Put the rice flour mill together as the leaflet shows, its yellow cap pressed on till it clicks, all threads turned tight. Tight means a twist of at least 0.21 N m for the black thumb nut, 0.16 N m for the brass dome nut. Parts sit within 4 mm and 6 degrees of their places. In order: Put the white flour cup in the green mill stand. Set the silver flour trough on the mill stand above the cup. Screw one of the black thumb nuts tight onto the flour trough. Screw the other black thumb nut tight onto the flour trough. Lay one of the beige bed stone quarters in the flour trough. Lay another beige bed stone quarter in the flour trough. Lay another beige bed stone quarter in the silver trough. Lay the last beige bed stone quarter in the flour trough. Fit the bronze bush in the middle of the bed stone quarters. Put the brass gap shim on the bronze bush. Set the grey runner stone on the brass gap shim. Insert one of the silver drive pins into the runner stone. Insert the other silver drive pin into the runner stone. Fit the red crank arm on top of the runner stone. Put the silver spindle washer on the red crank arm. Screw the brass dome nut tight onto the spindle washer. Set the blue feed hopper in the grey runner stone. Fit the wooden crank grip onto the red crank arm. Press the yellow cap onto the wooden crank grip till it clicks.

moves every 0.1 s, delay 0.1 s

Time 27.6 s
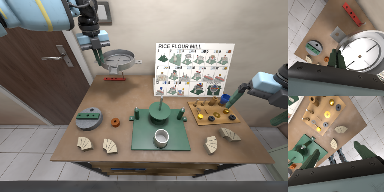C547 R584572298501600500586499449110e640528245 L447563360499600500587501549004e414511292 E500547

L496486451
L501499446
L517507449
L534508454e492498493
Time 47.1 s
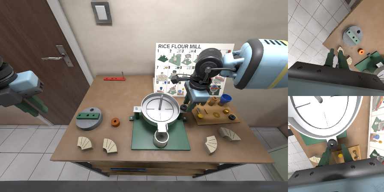C547 R547596322502600499499501600035e612527284 L414572298500600499585500552015e358528246 E500547

R482500502
R488500503
hold
hold
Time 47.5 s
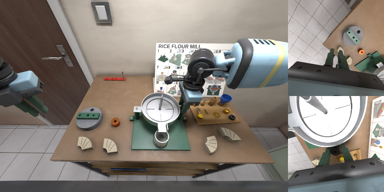C547 R541596321502600499499501600034e609527287 L414572298500600499585500552015e359528246 E500547

hold
R500500497
R501500492
R507500492
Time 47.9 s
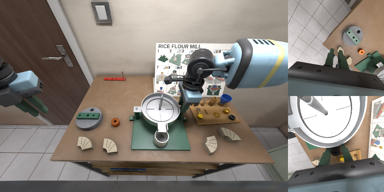C547 R541596320501600499499501600033e609527286 L414572298500600499585500552015e358528246 E500547

R513499496
R516499496
R515499496
R510499504e505497496
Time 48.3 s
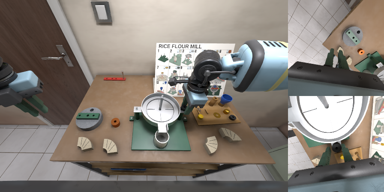C547 R545596319501600500499500600035e613527283 L414572298501600499585500552015e358528246 E500547

R503499513 L500500499
R494500511
R488501503
R483501500
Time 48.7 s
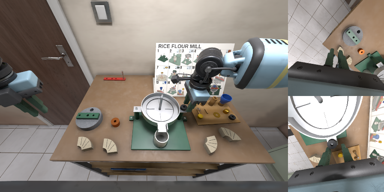C547 R547596322502600499499501600035e612527284 L414572298500600499585500552015e358528246 E500547

R482501501
R488500497
R497500492
R506500492
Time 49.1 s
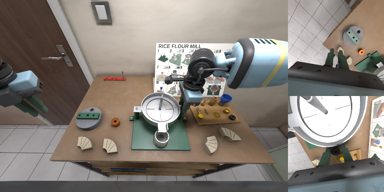C547 R541596320501600499499501600033e609526286 L414572298501600499585500552015e359528246 E500547

R513500495
R516500495
R516500496
R510500504
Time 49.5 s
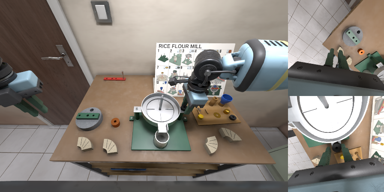C547 R545596319501600501499499600035e613527283 L414572298501600499585500552015e358528245 E500547

R503500513e496497503
R494501511
R487501503
R482500500
